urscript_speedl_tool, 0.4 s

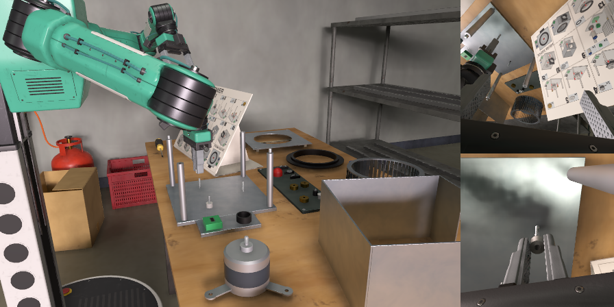R -106 364 1004, 0 100 -1, -44 1 90, 17. L -171 96 1266, 33 88 -35, 52 14 84, 110. Base. Camera 439, -1 30 95, 100 3 0

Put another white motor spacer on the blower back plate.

speedl(in_tool([0.002, 0.000, 0.062, 0.00, 0.00, 0.00]), a=5) # right
rq_move(224) # right
speedl(in_tool([0.000, 0.000, 0.000, 0.00, 0.00, 0.00]), a=5) # left
rq_move(0) # left
set_base([0.000, 0.000, 0.000])
